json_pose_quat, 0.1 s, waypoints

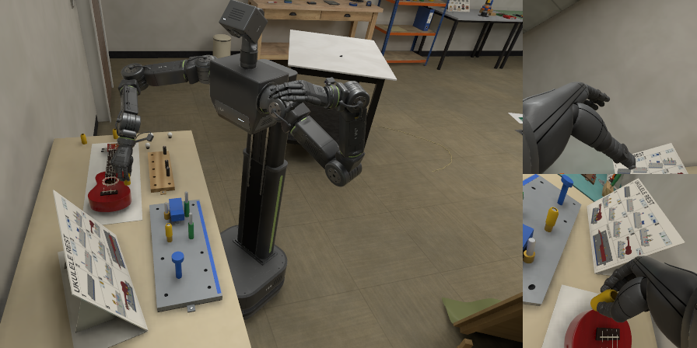R 526 -127 986, 0 0 -100, 81 58 0, 14, tips 12 24 104, 19 48 105, 4 51 105, -9 35 47, -18 35 43. L 312 382 1432, 56 -63 -53, -66 4 -75, 81, tips 13 10 103, 18 -89 104, 3 -90 105, -11 -90 102, -24 -88 86. Base. Camera 1039 948 1844, -62 -52 -58, -69 72 9
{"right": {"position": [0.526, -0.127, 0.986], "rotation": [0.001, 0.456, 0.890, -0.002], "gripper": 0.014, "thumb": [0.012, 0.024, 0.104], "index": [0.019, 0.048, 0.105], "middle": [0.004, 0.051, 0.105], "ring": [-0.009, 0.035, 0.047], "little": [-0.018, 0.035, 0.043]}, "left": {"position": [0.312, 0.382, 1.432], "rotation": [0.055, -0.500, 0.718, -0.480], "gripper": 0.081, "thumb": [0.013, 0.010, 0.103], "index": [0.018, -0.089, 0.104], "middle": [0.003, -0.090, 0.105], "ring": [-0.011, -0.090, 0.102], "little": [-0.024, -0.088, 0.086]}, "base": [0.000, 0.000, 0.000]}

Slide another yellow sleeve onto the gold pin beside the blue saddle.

{"right": {"position": [0.494, -0.046, 0.990], "rotation": [-0.002, 0.422, 0.906, -0.003], "gripper": 0.000, "thumb": [0.015, 0.044, 0.097], "index": [0.017, 0.037, 0.101], "middle": [0.004, 0.041, 0.100]}, "left": {"rotation": [0.053, -0.500, 0.720, -0.478]}}
